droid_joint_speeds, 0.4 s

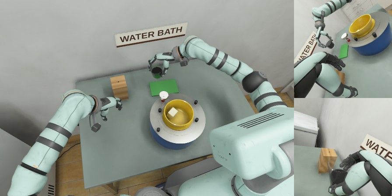R joints 80 37 -46 76 108 -66 28, 607 15 182, -18 43 -89, 73 66 17, 47, tips 13 6 104, 18 65 105, 3 65 105. L joints 75 95 -54 116 138 -68 -8, 454 257 202, 0 0 -100, -45 89 0, 56, tips 12 -5 105, 18 -73 105, 3 -73 105. Torso joints 200. Base. Camera 93 252 870, 49 -19 -85, -34 -94 1

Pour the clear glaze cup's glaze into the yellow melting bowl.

[0.02, 0.15, 0.05, 0.17, 0.43, -0.46, -0.33, 0.60, 0.000, 0.000, 0.000, 0.000, 0.000, 0.000, 0.000, 0.000, 0.000, 0.00, 0.00, 0.00, 0.00, 0.00, 0.00, 0.00, 0.31, 0.000, 0.000, 0.000, 0.000, 0.000, 0.000, 0.000, 0.000, 0.000, 0.000, 0.000, 0.000, 0.000]
